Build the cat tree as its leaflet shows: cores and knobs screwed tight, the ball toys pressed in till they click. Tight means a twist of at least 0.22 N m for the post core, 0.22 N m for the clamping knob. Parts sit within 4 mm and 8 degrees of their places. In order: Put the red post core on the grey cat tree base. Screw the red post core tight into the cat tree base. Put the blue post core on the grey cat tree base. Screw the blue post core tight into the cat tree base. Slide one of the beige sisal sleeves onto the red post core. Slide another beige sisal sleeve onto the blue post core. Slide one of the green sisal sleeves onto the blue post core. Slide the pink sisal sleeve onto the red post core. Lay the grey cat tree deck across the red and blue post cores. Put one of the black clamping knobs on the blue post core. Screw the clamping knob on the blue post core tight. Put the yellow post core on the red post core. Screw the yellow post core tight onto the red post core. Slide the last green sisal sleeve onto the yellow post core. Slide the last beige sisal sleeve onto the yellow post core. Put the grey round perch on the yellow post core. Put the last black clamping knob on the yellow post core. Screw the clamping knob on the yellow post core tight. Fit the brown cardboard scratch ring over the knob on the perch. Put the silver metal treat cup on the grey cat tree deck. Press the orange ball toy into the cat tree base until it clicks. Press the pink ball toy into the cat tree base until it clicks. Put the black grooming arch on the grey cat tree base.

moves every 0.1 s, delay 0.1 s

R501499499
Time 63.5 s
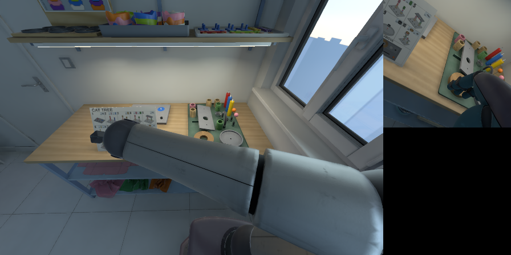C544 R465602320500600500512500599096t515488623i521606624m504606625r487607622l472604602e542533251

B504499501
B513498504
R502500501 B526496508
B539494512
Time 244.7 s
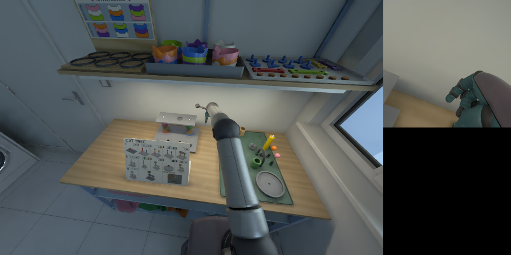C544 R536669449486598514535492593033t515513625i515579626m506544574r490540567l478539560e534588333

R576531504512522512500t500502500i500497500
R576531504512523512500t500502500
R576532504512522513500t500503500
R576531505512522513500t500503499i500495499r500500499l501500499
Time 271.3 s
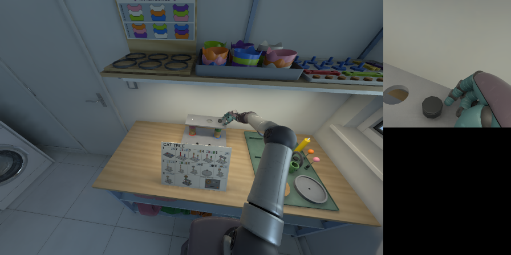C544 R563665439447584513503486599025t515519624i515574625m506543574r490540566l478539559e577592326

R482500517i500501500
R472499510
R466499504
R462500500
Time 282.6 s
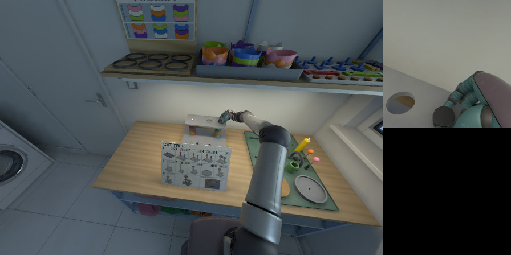C544 R556666440448584516508487599015t515526624i515567624m506545563r490542556l478541551e575589326

R498498497500524500500
R498499497500524500500
R499499497501524500500
R499499497501520500500
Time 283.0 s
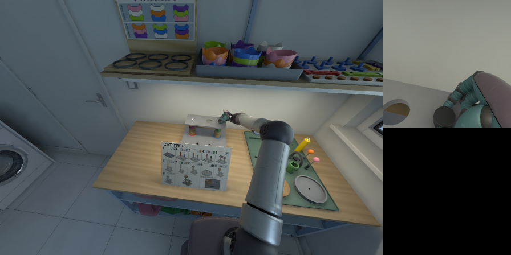C544 R556666440453584527532487594015t513527623i515568625m506545563r490542556l478541551e571581324

R499499497501516499500
R499499498501512499500
R500499498501510499500t507526490r500501500
R500499499501509500500
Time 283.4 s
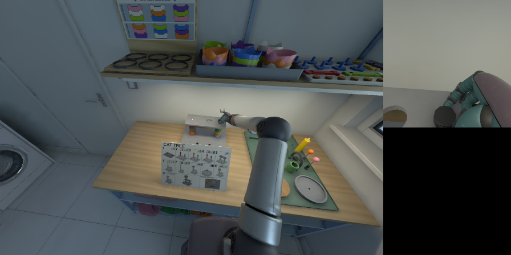C544 R556666440457584534545487588014t512528623i516569625m506545563r490542556l478541551e567578323

R500499499501509500500
R500499498501509500500t508526491
R500499498501509499500
R501499499500498500500
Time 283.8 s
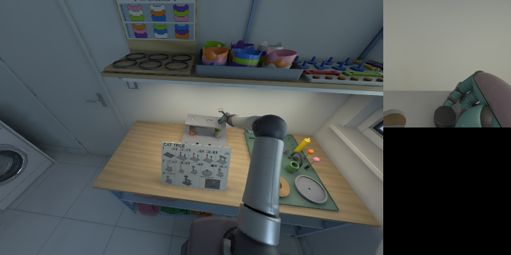C544 R556666440460584537553488584014t512528622i516569625m506545563r490543556l478541551e563576324

Rt509525491
R501499499
hold
hold
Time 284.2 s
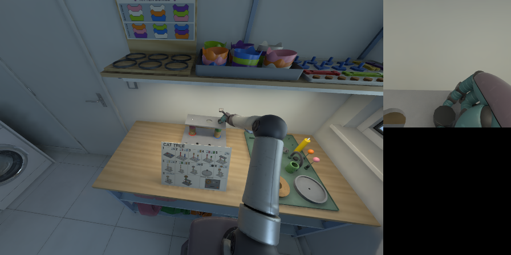C544 R556666440459584535549488586015t513528623i516569625m506545563r490543556l478541551e564577324

R498499498501512500500
R497499497502522500500
R497499497502522499500t508526491
R498499497502515499500
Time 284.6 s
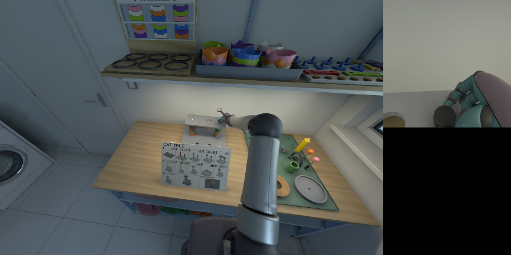C544 R555666440464584542561487578014t512528622i516569625m506545563r490543556l478541551e556574325

R500499498
Rt511525492
hold
hold
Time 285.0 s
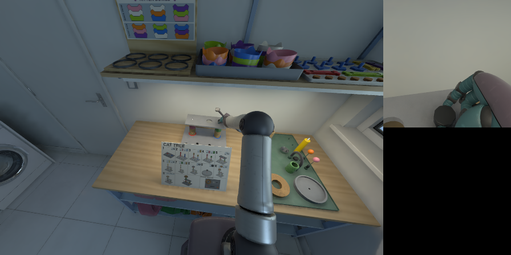C544 R555666440467584544565487575014t512528622i516569625m506545563r490543556l478541551e552573325

R499500498501509500500
R499500498501516500500e447502505
R498499498501522500500
R497499498501519499500e449506504
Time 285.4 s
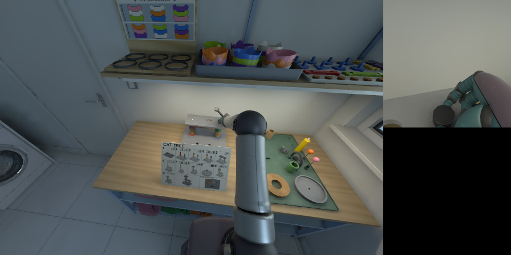C544 R555666440470584546572487569014t513528623i516569625m506545563r490543556l478541551e546573325

Rt511525491
hold
R500499499
hold
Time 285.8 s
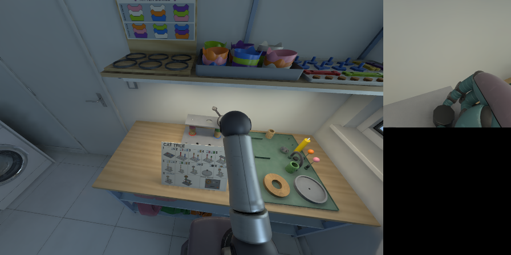C544 R555666439477584550579487559014t513529622i516570625m506545563r490543556l478541551e535574326

Rt512524492
R500499499501502500500
R499499500501508500500
R498499499501515500500
R498499499501516500500
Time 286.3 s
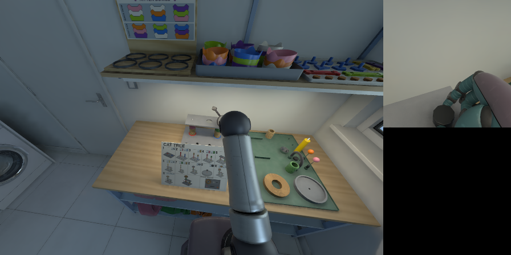C544 R555666439478584551581487557014t513528622i516570625m506545563r490543556l478541551e535574326

Rt513525492
hold
hold
hold
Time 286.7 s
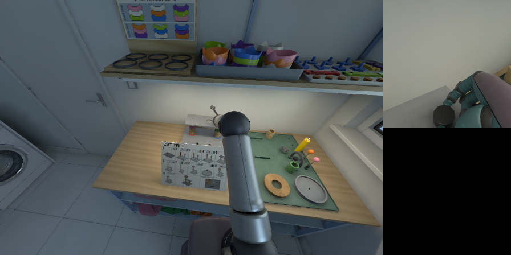C544 R555666439484584553587487548015t513528623i517570626m506545563r490543556l478541551e534575326

R500499499500502500500t514525491
hold
hold
hold
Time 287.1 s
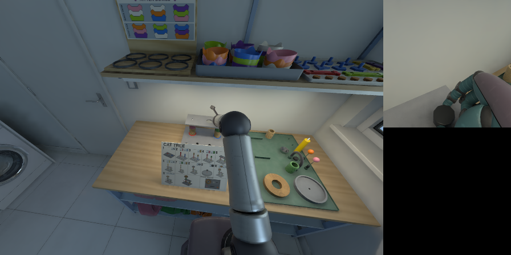C544 R555666439484584552587487548015t513528623i517570625m506545563r490543556l478541551e535575326

hold
Rt511521493i502473490
Rt506509498i500488497
Rt500499500i500501500
R500499498501502500500t501497500i502503500
R500499499t501495500i501504500
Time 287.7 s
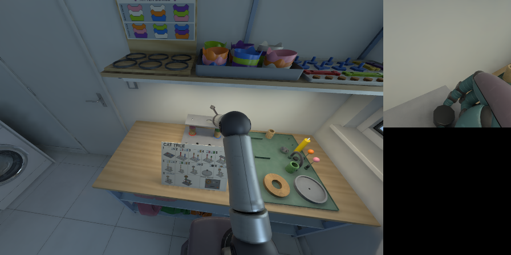C544 R555665440484584552587487547017t512527623i516572626m506545563r490543556l478541551e535575326

hold
hold
Ri500499500
Ri500499500
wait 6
R501500498
